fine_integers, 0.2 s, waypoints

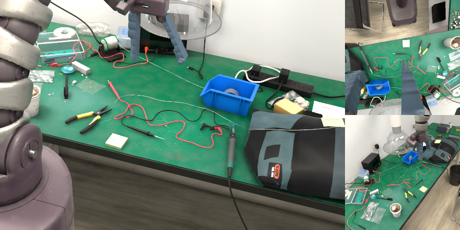R 588 -89 280, 0 0 -100, 0 100 0, 116. Camera -548 -429 979, 78 16 -60, 26 -96 8
58842,-8949,27960,-8,-31392,-9,11599

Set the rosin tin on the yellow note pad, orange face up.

58798,-8961,25402,-7,-31406,-3,11600
